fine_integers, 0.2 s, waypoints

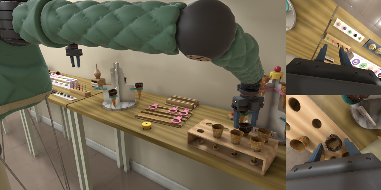R 712 -676 122, 0 0 -100, 87 -50 0, 70. L 567 508 244, -1 0 -100, -42 91 0, 39. Base. Camera -132 -1004 555, 63 71 -33, 74 -67 -4
71180,-67624,12205,-27196,-15682,45,7027,56713,50767,24351,6702,-30618,-4,3861,0,0,0

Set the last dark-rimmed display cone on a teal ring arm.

71186,-67627,11068,-27207,-15688,26,7027,56690,50755,24370,6703,-30618,4,3862,-1,-2,-1
